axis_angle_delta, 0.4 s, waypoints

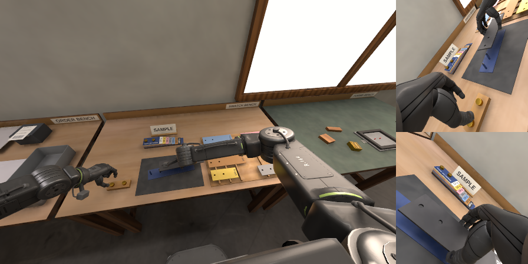R 507 8 57, 0 5 -100, 100 8 0, 52, tips 12 5 104, 18 70 105, 3 71 105, -11 70 102, -23 67 92. L 441 299 95, 0 0 -100, -86 50 0, 17, tips 13 -19 104, 13 -60 105, 5 -37 63, -8 -34 56, -18 -33 51. Base. Camera 134 -13 625, 70 -13 -71, -17 -98 0

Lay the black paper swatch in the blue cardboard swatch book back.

right position: -0.8 6.5 -0.8; rotation: 0.49 -0.15 0.86 0.4; gripper: 3.7; thumb: 0.1 0.4 0.0; index: 0.0 -0.3 0.0; middle: 0.0 0.0 0.0; ring: 0.0 -0.1 0.0; little: 0.0 0.0 0.0
left position: 0.0 0.0 0.0; thumb: 0.0 0.0 0.0; index: 0.0 0.0 0.0; middle: 0.0 0.0 0.0; ring: 0.0 0.0 0.0; little: 0.0 0.0 0.0
base: 0.0 0.0 0.0
